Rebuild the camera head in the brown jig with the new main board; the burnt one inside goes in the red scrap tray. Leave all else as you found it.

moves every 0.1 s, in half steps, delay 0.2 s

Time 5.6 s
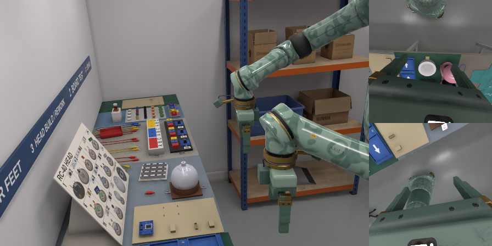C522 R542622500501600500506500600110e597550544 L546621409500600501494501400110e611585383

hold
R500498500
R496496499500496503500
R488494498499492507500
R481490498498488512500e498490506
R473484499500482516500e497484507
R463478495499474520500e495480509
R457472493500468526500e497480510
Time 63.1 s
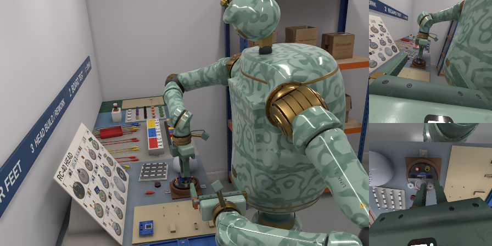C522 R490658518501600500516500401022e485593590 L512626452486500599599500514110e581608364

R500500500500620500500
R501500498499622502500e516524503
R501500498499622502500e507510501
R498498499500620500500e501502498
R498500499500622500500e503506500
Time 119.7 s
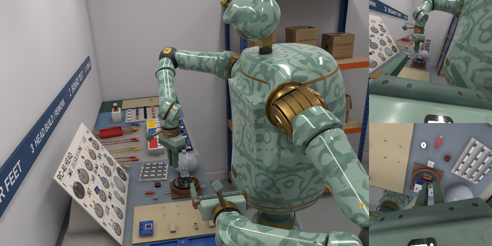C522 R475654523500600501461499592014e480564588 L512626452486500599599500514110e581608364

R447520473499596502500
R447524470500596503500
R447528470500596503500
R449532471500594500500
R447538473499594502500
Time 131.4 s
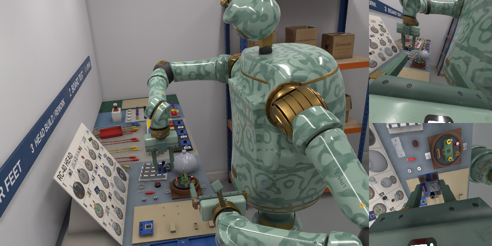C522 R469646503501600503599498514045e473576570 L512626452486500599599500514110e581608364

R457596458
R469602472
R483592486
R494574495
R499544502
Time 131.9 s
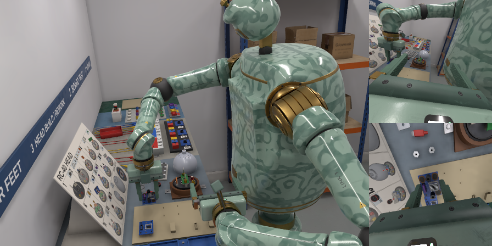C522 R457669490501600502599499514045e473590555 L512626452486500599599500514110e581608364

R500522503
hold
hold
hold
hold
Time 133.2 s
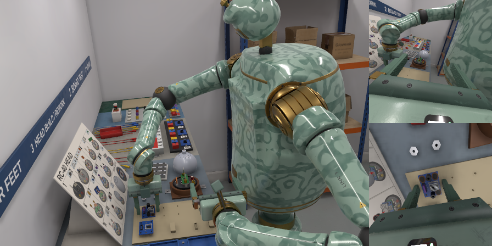C522 R457677490500600502599500514056e474594554 L512626452486500599599500514110e581608364

R502492501
R502476501
R500460490
R501458464500502500500
R503466436
R505478409500502500500
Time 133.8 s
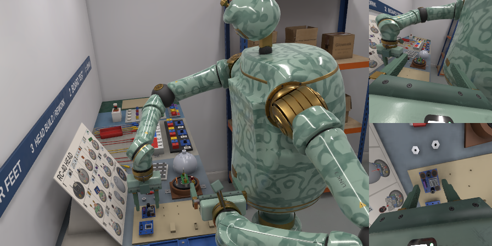C522 R457670486500600502599500513056e473590553 L512626452486500599599500514110e581608364

R504494403500502500500
R505512421500502500500
R503520451500502500500
R502516478
R499506494
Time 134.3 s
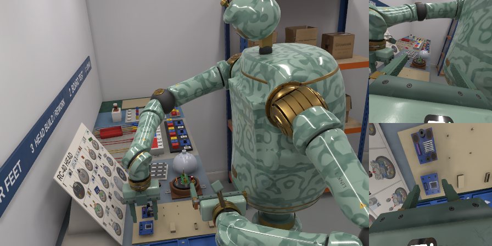C522 R458670467501600502599499511056e475592533 L512626452486500599599500514110e581608364

R500502500
hold
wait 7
R500510503
R500520503
R502520501500502500500
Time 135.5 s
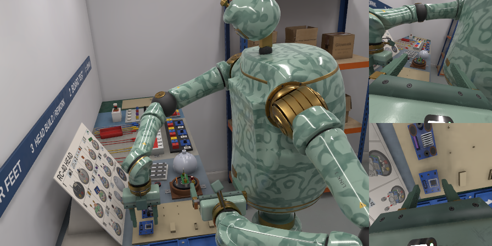C522 R458671467500600502599499511056e476593532 L512626452486500599599500514110e581608364

R500512500
hold
R502502501
R502500501500500500481
hold
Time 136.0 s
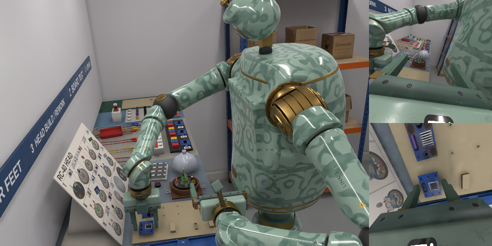C522 R458675467500600502599499510056e476595532 L512626452486500599599500514110e581608364

hold
hold
R502496501
R507480513
R516460528
R530448555500498500500
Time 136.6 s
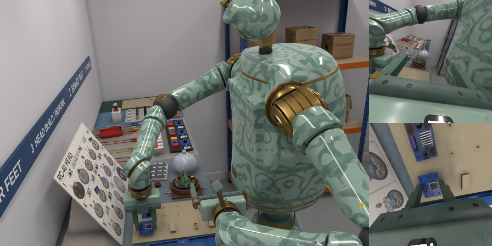C522 R458675467501600502599499510045e476594533 L512626452486500599599500514110e581608364

R542448578
R551452596
R555458601501500498500e497474606
R556464602501498498500e507480606
R556470602
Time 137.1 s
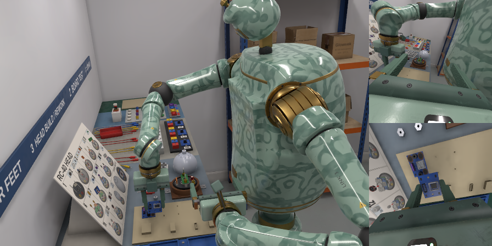C522 R467662485500600501599500511045e472585556 L512626452486500599599500514110e581608364

R558474603
R558478603501500498500
R556482602
R554490598501498498500
R542504575
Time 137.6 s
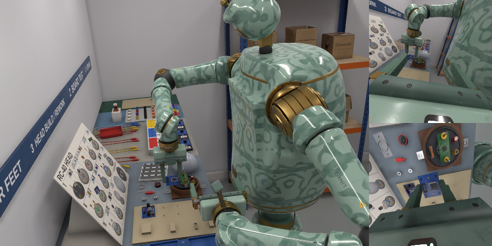C522 R481655511500600501599500513045e478580583 L512626452486500599599500514110e581608365

R527516550
R512514523
hold
R502500501
hold
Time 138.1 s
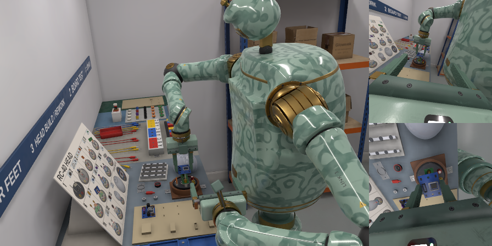C522 R489657525500600502599500513045e484580593 L512626452486500599599500514110e581608365

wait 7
R500500500501500498500
R500502500
R499510502
R502516501
R502516501
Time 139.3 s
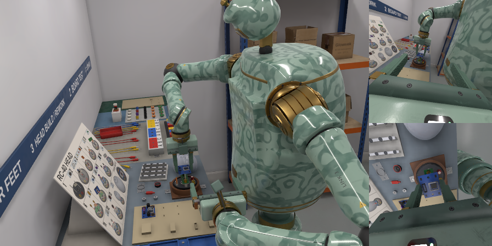C522 R489657525501600502599499513045e484580593 L512626452486500599599500514110e581608365

R500512500
hold
R500502500
hold
hold
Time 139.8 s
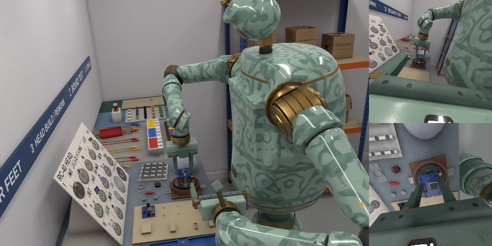C522 R489660525501600502599499513045e484582593 L512626452486500599599500514110e581608365

hold
R500512500
R500522500
R502520501
R500510500
R500504500
R500502500500500500511
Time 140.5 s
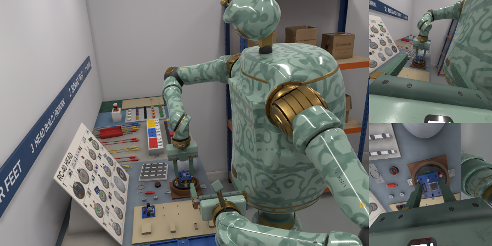C522 R489664525501600502599499513045e484584592 L512626452486500599599500514110e581608365

hold
hold
hold
R503496500
R503484500
R500472500
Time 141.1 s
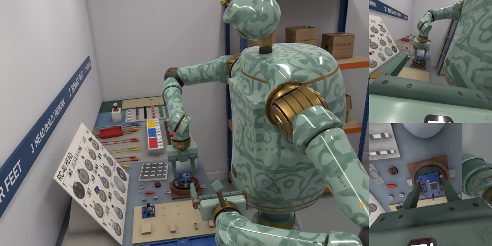C522 R489664525501600502599499513056e484584592 L512626452486500599599500514110e581608365

R500462500
R498458496500494500470
R480464476500468500500
R462476451500438500500
R446494433500414500500
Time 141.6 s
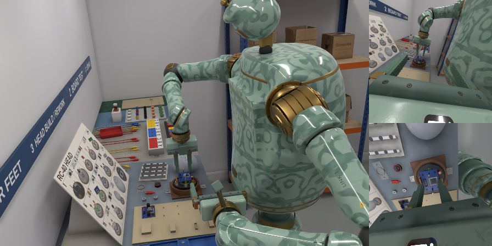C522 R488656523501600502598499522026e483579591 L512626452486500599599500514110e581608365

R438510424500400500500
R435522421500394500500
R435528421500394500500
R434538423500394500500
R437548426498398499500
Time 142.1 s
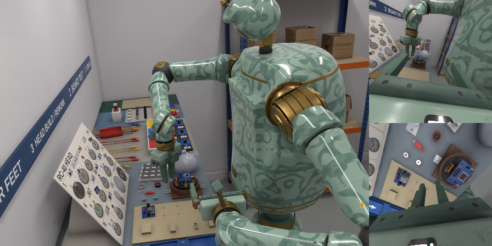C522 R472659504500600502547498588026e473574570 L512626452486500599599500514110e581608365

R450556441497418500500
R467556461499446502500
R484538482499472502500
R494516495
hold
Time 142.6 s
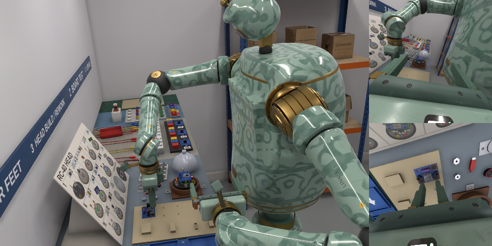C522 R461671491499600501486499599026e471579553 L512626452486500599599500514110e581608365

hold
R502500501
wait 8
R500512500500502500500
R501522498
R501520498500502500500
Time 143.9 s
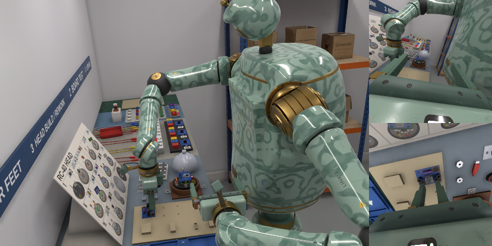C522 R461672491499600501486499599026e471580553 L512626452486500599599500514110e581608365

R500512500
hold
R500502500500500500486
hold
hold
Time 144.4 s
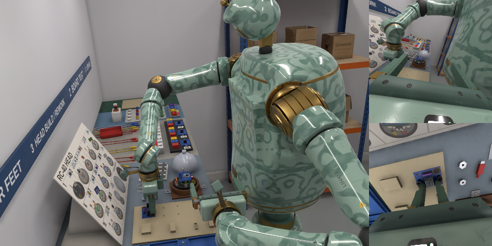C522 R461675491499600501487499599023e471582552 L512626452486500599599500514110e581608365

hold
R502498501
R502486501
R503472503
R516454515
R530442532
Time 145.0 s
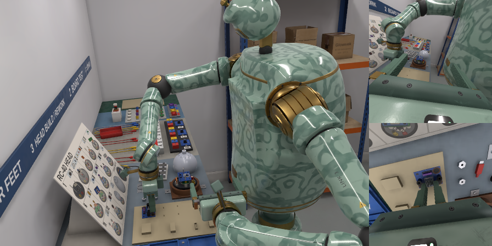C522 R461673491499600501487499599017e471581553 L512626452486500599599500514110e581608365

R551438554
R569444571
R578452581501498498500
R581458584
R584466586
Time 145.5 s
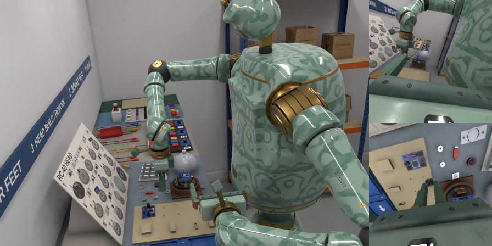C522 R474659505498600500487499599017e472569569 L512626452486500599599500514110e581608365

R583478585
R569498571
R548518552
R526534529
R510538510
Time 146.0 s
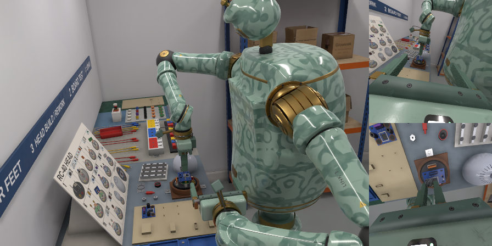C522 R493656525499600501486499599017e479566586 L512626452486500599599500514110e581608365

R502526501
hold
hold
hold
hold
hold
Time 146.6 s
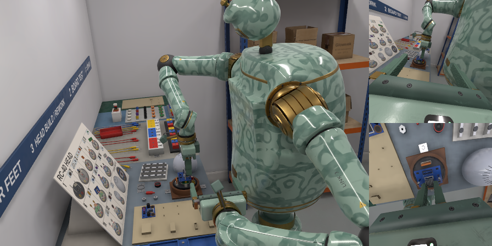C522 R493661525499600501486499599017e479569586 L512626452486500599599500514110e581608365

hold
hold
hold
R500500500
R500502500
R500504500
R500506500
R500506500
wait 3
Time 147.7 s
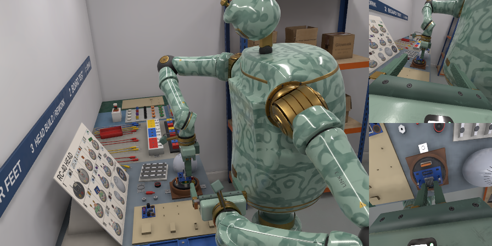C522 R493662525499600501486499599017e479570586 L512626452486500599599500514110e581608365

R502500501499500502510
R502500501499500502509
hold
hold
R500486500
R500464500
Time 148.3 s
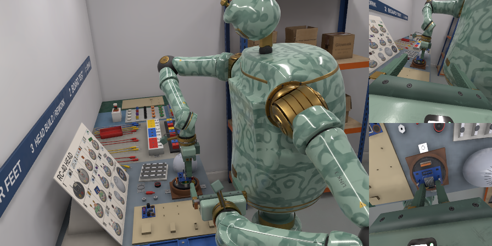C522 R493662525499600501486499599026e479570586 L512626452486500599599500514110e581608365

R490454490
R470462473500500500503
R447480452
R428498436
R419512429
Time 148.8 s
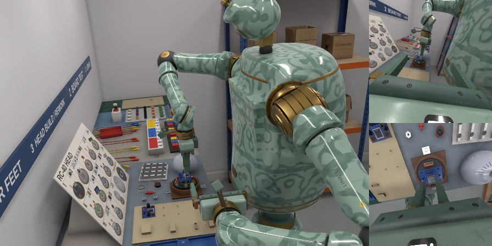C522 R487654520498600501487499599029e477565583 L512626452486500599599500514110e581608365

R417518428
R417524428500500500500
R417528430
R419536432
R422544434
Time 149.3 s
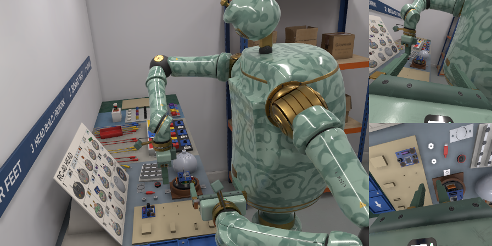C522 R466659502499600501487499599029e471569565 L512626452486500599599500514110e581608365

R436550446
R455550463
R474540481
R491522495
hold
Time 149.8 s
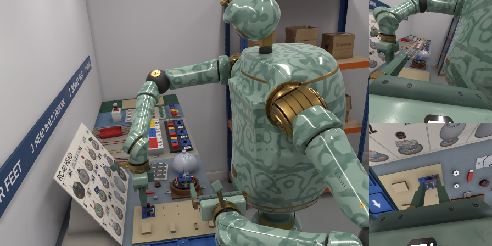C522 R452670490499600501487499599029e471579549 L512626452486500599599500514110e581608365

R502502501
R500502500500502500500
R500500500
hold
R502502501
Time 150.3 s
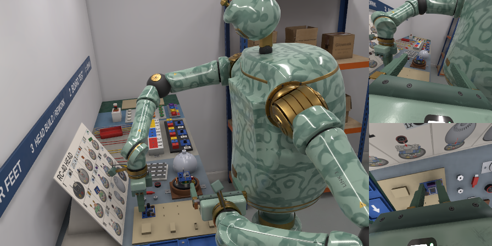C522 R451671489499600501487499599029e471580549 L512626452486500599599500514110e581608365

R503506503
R503510503
R502512501
R502512501
R502510501
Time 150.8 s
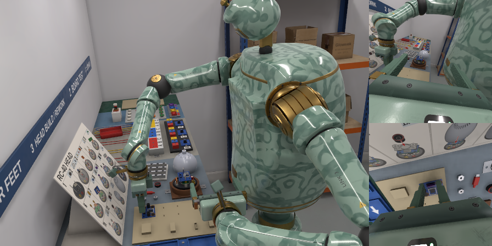C522 R452674490499600501487499599029e471581549 L512626452486500599599500514110e581608365

R500506500
hold
R500500500
R502500501500500500485
hold
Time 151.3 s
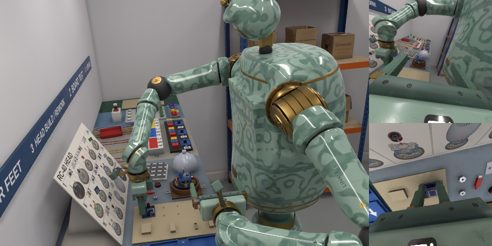C522 R452675490499600501487499599029e471582549 L512626452486500599599500514110e581608365

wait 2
R500498500
R500492500
R502480501
R508456506
R517434514e495458532
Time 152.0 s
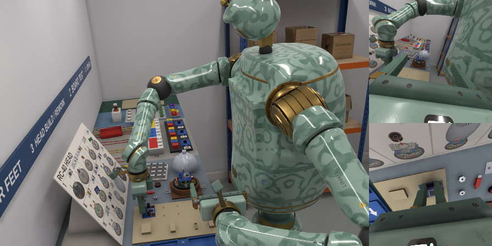C522 R452673490499600501487499599019e471581549 L512626452486500599599500514110e581608365

R532420531e499446556
R548418549500500500500
R561426565
R569440574
R575454579
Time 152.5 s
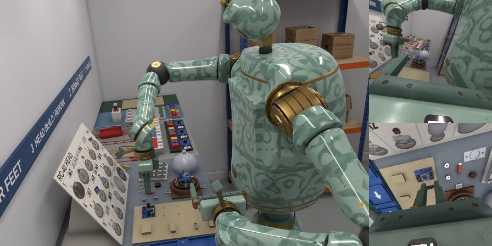C522 R461655499498600500487500599019e471567564 L512626452486500599599500514110e581608365

R578468581
R580488583501498498500
R574510580
R555536560
R532554534
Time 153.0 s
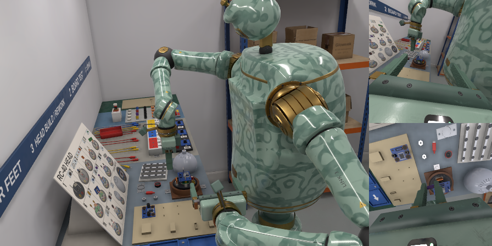C522 R480649520498600500486499599019e478561585 L512626452486500599599500514110e581608365

R513554513
R503544503
R502524501
R502508501
hold
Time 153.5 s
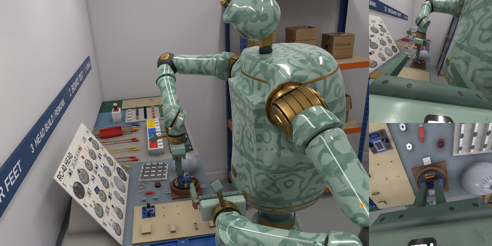C522 R484660524499600501486499599019e479569586 L512626452486500599599500514110e581608365

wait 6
R500500500
R497502500
R498504499498500499500
R500506500
hold
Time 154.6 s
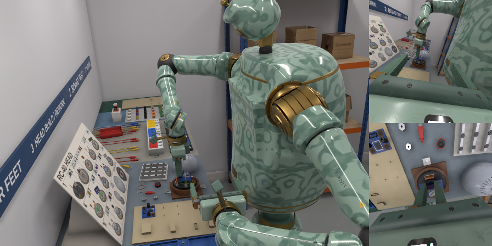C522 R484661524499600501486499599019e479569586 L512626452486500599599500514110e581608365

R500504500
R500502500
hold
hold
R500498500500500500510
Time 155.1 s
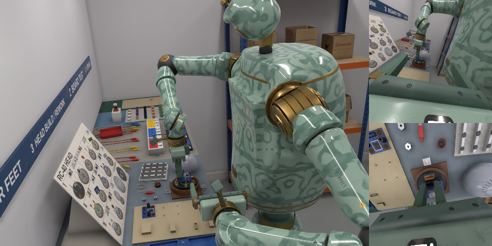C522 R484662524499600500486500599019e479570586 L512626452486500599599500514110e581608365

R500498500500500500509
hold
hold
R502488501
R503466500
R493458484500518500494
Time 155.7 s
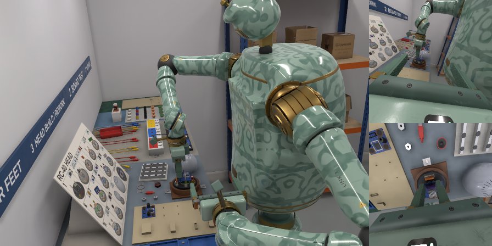C522 R484661524499600500486500599028e479569587 L512626452486500599599500514110e581608365

R473468457500546500500
R455490432500574500500
R443508418500594500500
R441520411500604500500
R441526408500606500500
